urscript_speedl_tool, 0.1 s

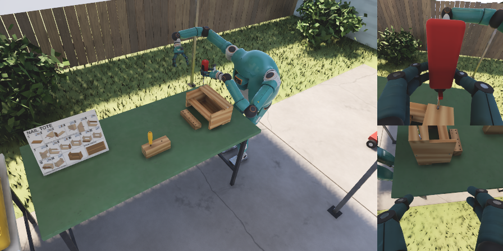R -7 1110 1961, 23 80 -56, -87 -9 -49, 106, tips 0 -62 146, 12 61 147, -12 61 146. L 179 1043 1762, -64 20 74, 76 -1 65, 35, tips 0 28 145, 12 -24 145, -12 -24 145. Base. Camera 1359, 3 68 73, 100 -5 0

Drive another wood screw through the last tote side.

speedl(in_tool([0.000, 0.000, 0.000, 0.00, 0.00, 0.00]), a=5) # right
rq_move(39) # right
set_thumb([0.000, 0.000, 0.000]) # right
set_index([0.000, 0.000, 0.000]) # right
set_middle([0.000, 0.000, 0.000]) # right
speedl(in_tool([0.000, 0.000, 0.000, 0.00, 0.00, 0.00]), a=5) # left
rq_move(215) # left
set_thumb([0.000, 0.000, 0.000]) # left
set_index([0.000, 0.000, 0.000]) # left
set_middle([0.000, 0.000, 0.000]) # left
set_base([0.000, 0.000, 0.00])
